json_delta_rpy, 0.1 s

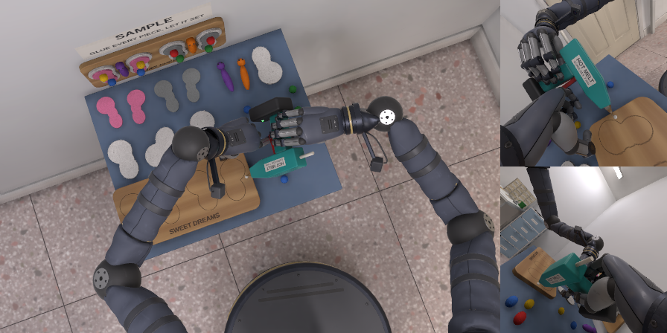R 551 40 898, 10 71 -69, -17 70 70, 22, tips 15 27 124, 20 65 125, 3 64 125, -13 62 122, -29 61 109. L 547 122 826, 0 0 -100, -22 97 0, 29, tips 16 -16 107, 16 -75 107, 6 -43 74, -10 -40 66, -22 -39 60. Base. Camera 318 136 2164, 14 -2 -99, -13 -99 0

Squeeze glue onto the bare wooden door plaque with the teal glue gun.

{"right": {"grip": 0.07}, "left": {"grip": 0.32}}
